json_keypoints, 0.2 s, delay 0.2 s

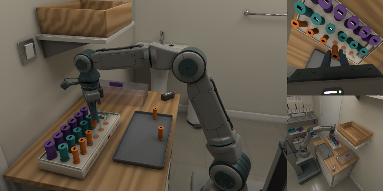R 580 -83 972, 0 0 -100, 58 -82 0, 24. Base. Camera 234 599 1450, 18 -87 -46, -98 -21 1
{"arm": {"points": [580.6, -83.1, 1091.9, 567.4, -65.3, 972.0, 592.8, -101.0, 971.9]}, "base": [0.0, 0.0, 0.000]}

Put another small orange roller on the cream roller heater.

{"arm": {"points": [580.7, -82.9, 1083.7, 569.2, -67.5, 963.7, 591.2, -98.4, 963.7]}}
